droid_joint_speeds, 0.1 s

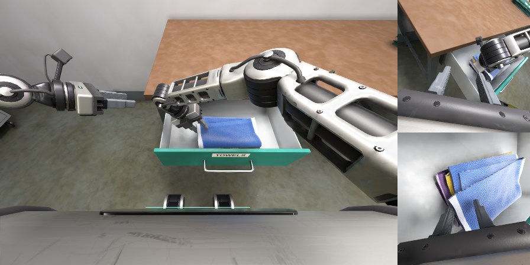R joints 80 -13 -117 60 -94 96 -104, 421 -8 715, 0 -55 -83, 0 -83 55, 41. L joints 72 89 -87 126 -72 27 -19, 410 223 884, 49 -66 -57, -69 -69 20, 53. Torso joints 319. Base. Head 0 58. Camera 109 0 1177, 53 0 -85, 0 -100 0

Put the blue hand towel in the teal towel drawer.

[0.02, 0.03, 0.02, 0.03, 0.00, -0.02, -0.01, 0.63, 0.00, 0.00, 0.00, 0.00, 0.00, 0.00, 0.00, 0.51, 0.000, 0.000, 0.000, 0.00, 0.00, 0.00]
